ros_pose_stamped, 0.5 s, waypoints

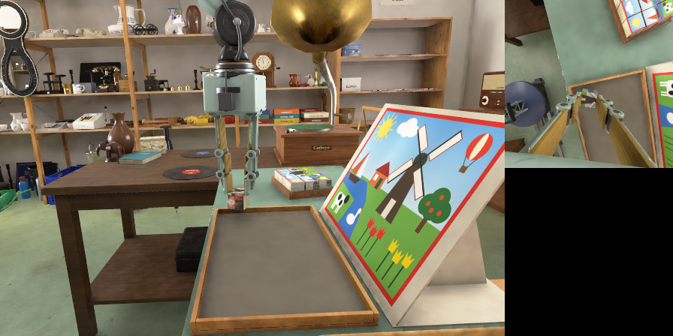R 743 106 95, -1 -1 -100, 94 -35 -1, 39. Camera 760 -625 307, 2 97 -24, 100 -3 -3
pose: {position: {x: 0.7432, y: 0.1056, z: 0.0950}, orientation: {x: 0.822, y: 0.570, z: -0.005, w: 0.000}}
gripper: {position: 0.0388}

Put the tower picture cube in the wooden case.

pose: {position: {x: 0.7885, y: 0.1661, z: 0.1121}, orientation: {x: 0.957, y: 0.289, z: -0.004, w: -0.001}}
gripper: {position: 0.0295}
